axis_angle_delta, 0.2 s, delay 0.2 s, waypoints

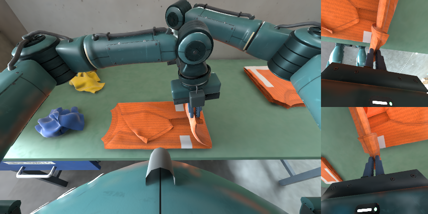R 542 -96 986, -1 -20 -98, 1 98 -20, 7. L 351 -105 985, 0 -21 -98, 1 -98 21, 8. Base. Head 0 48. Camera 109 0 1282, 67 0 -74, 0 -100 0

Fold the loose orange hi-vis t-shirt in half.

right position: 0.0 0.0 0.0; rotation: 0.98 -0.17 0.04 0.7; gripper: 0.6
left position: -0.1 0.0 0.0; rotation: 0.89 -0.44 -0.12 0.9; gripper: 0.7
base: -0.1 6.9 -0.1
